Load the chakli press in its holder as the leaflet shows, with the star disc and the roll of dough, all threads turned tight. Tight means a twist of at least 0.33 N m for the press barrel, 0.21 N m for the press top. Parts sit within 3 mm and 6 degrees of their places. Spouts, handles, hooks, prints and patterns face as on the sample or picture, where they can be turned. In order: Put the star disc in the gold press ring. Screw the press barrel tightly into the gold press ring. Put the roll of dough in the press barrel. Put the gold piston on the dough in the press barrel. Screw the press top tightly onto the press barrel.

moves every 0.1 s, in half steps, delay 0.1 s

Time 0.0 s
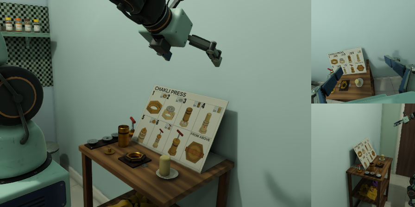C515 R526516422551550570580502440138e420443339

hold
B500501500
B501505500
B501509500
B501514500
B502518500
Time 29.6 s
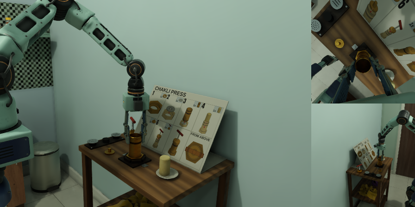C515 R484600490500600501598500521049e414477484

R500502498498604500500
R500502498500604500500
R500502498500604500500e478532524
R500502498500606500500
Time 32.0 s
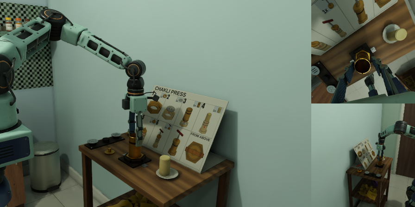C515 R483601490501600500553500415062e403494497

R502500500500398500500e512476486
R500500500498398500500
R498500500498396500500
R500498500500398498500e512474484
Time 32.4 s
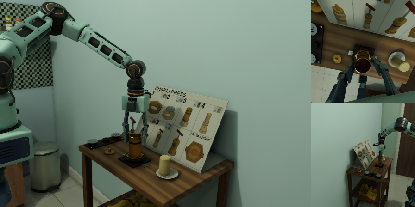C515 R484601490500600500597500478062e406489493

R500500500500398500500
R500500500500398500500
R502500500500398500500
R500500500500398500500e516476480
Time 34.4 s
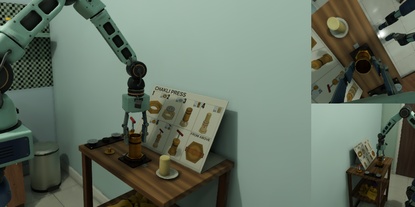C515 R484602490500600500415500447062e430467466

R498500498500396500500e522494474
R500500500500402500500
R500500502500428500500
R500500500500458500500
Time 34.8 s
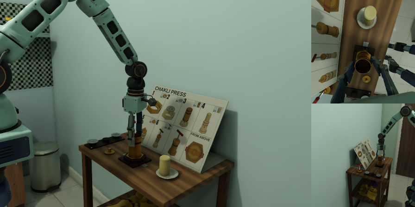C515 R484602490501600500473500404062e435465460

R500500500500480500500
hold
hold
R500500500500500500478
hold
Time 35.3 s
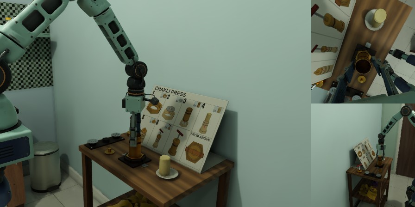C515 R484602490501600500486500401062e437465458

hold
hold
hold
hold
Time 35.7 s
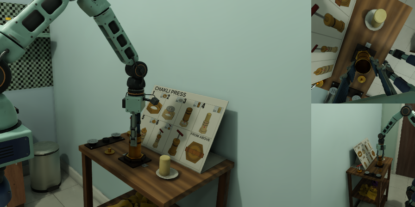C515 R484602490501600500487500401049e437465458

hold
hold
R500500500500524500500
R500500500500552500500
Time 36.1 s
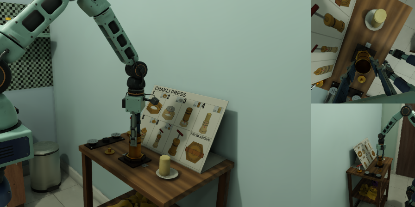C515 R484602490501600500487500401049e437465458

R498500500500578502500
R498500500500596502500e476506530
R498500500500604502500
R500500500500606500500
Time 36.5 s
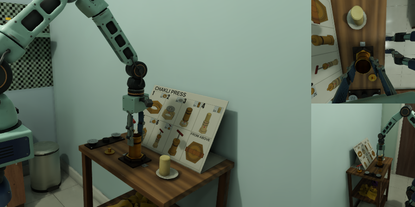C515 R484602490500600500436500423049e433466463

R500500500500606500500
R500500500500606502500e474512532
R500500502500606502500
R500500502500606500500
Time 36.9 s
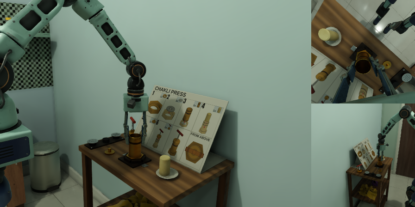C515 R484602490500600500400500494049e427468469

R500500502500608500500
R502500502502608500500e474518532
R502500502502608500500
R502500502502608500500
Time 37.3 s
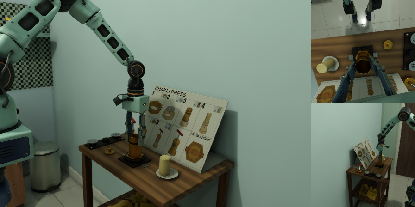C515 R483602490500600500427500569049e421471476

R502502500502606500500
R502502500502608500500e474522528
R502502500502606498500
R502502502500608498500
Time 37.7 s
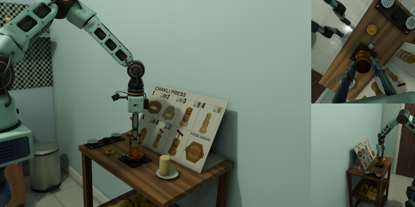C515 R483601490500600500501500600049e416476483

R502502500500608500500e478526526
R502500500502608500500
R502500500502608498500e478526522
R502502500500608498500
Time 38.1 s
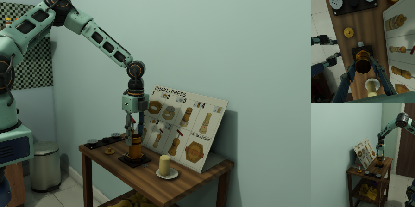C515 R483602490499600500574501567049e411482488

R502502500500608498500
R500500500500608498500e478528520
R500500498500608498500
R500500500500606498500e480528518
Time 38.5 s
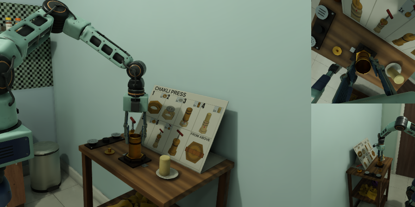C515 R483602490499600500600501491049e407488493

R500500500500608498500
R500500500500604498500e482528516
R500500500500586500500
R500500500500566500500
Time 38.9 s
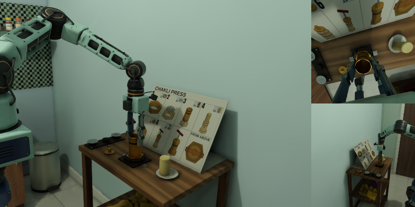C515 R483602490500600500562500422049e404494496

R500500500500548498500
R498500500500536498500
R500500500500528500500e494514506
R500500500500522500500
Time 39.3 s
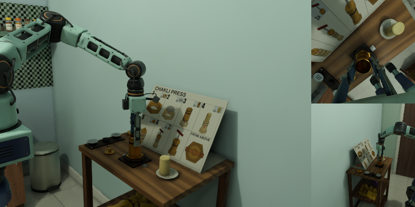C515 R483602491500600500528500404049e403496497

R498500500500516500500
hold
hold
R498500500500506500515
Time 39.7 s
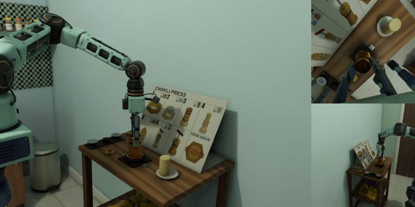C515 R484602490501600500520500402049e402498498

hold
hold
hold
hold
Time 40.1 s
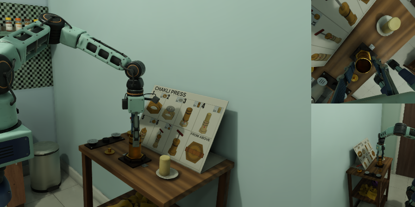C515 R483602491501600500518500402064e402498498

hold
R500482500
R502464498
R504450496
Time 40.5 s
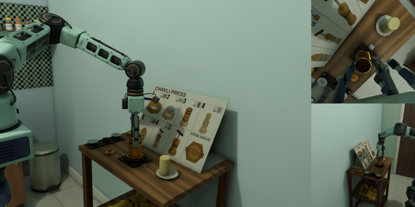C515 R483600491501600500518500402064e401497498

R510450492500496500496
R524464480500488502500
R540482466500478500500
R546494460500472500500e546496490
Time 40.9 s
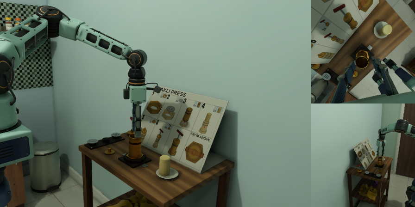C515 R486590488500600500522500402060e403491495

R544498458500468500500e548498488
R544504458500466500500e550500486
R546506460500464500500
R546510460500464500500
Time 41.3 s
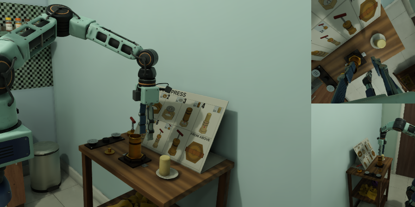C515 R496590479500600500544500410060e414491492

R544510460500466498500
R542512460500468498500
R542516462500466498500
R540522464500466500500
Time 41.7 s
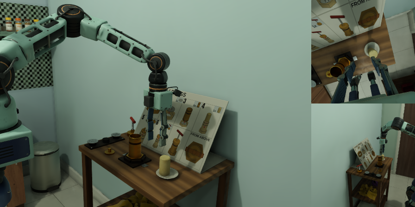C515 R506592470500600500566500425060e426491488

R534522468500468500500
R524520478498474498500
R512518488500482498500
R504512496500490498500
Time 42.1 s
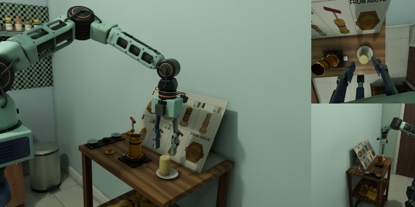C515 R513597463500600500582500443060e435493484

Re498508506
hold
hold
hold
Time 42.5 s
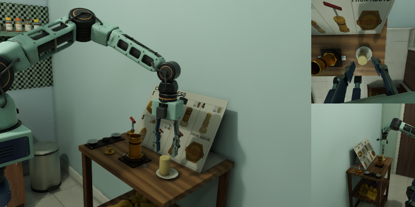C515 R514598463501600500585499447060e435494485

R498508500500500500493
R496518502
R496524500500502502500
R498524500
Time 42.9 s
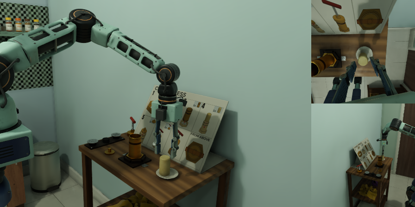C515 R513601463500600500585500447053e435495485

R500518500
R500512502
R500506500
hold
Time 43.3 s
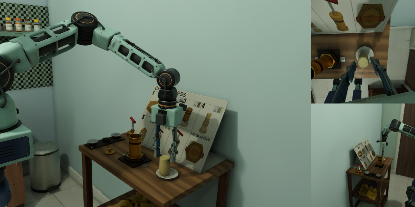C515 R513605463500600500584500446053e437497485

hold
R500500500500500500490
hold
hold
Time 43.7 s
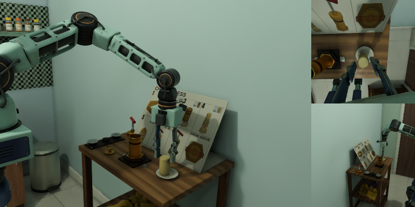C515 R513605463500600500584500446047e437497485

hold
R500500500500500500494
hold
hold
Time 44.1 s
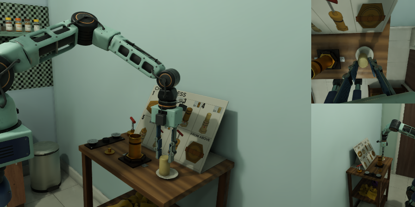C515 R513605463500600500584500446039e437497485

R500500502500500500497
hold
R500500500
hold
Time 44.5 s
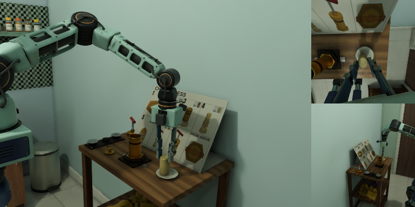C515 R513605463500600500584500446035e437497485

hold
R500482500
R496462504500498500500
R480442518500496500500
R462430534500492500500e444458510
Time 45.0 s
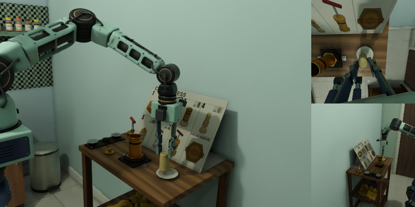C515 R512599464500600500585500447035e435494485

R452428546500488500500
R446430552500488500500
R444434552498488500500
R440438554498486500500
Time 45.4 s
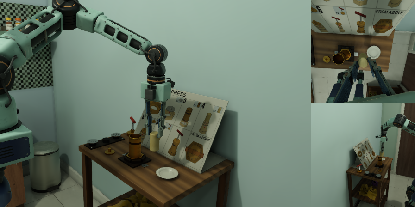C515 R501583474501600500589500454035e421484486

R438446556500486502500e430470502
R442458554500488502500
R450478548500488502500
R458498538500488502500
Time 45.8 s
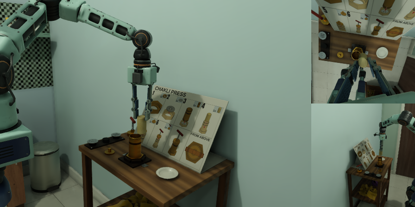C515 R488573486501600500593499463035e405477486

R476514522500490500500
R490520512500492500500
R498512502
R500504500
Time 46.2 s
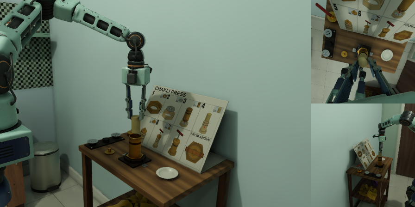C515 R483576490501600500595499470035e400476487

hold
hold
hold
R498512498
R496528496
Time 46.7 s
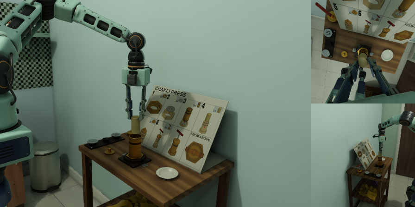C515 R484576490500600500595500470035e400476487

R498544496
R500552498e512526516
R500552500e512526516
R500544500e512520510
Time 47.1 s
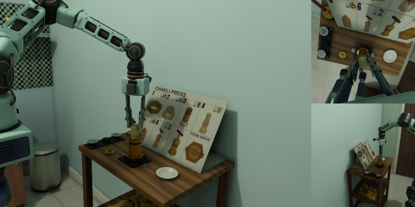C515 R483586490500600500595500470035e402480489

R500532500502500500500e510516506
R500520500
R498510500
hold
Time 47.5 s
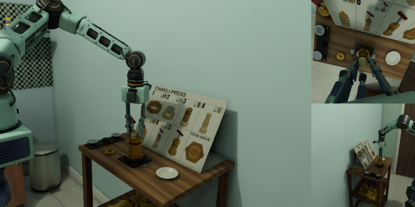C515 R483593490500600500595500470035e404484491

R500500500
hold
R500500500500500500524
hold
hold
